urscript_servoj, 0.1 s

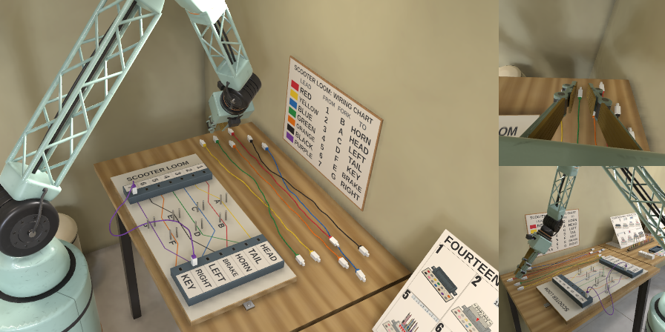R joints 24 38 116 79 38 -139, 810 -117 75, 46 46 -76, 71 -71 0, 27. Torso joints 17. Camera -566 -784 1029, 75 30 -59, 39 -92 4
servoj([0.4122, 0.6551, 2.0278, 1.3756, 0.6672, -2.4208])
rq_move(216)
set_torso([0.017])

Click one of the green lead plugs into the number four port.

servoj([0.4196, 0.6658, 2.0294, 1.3967, 0.6856, -2.4512])
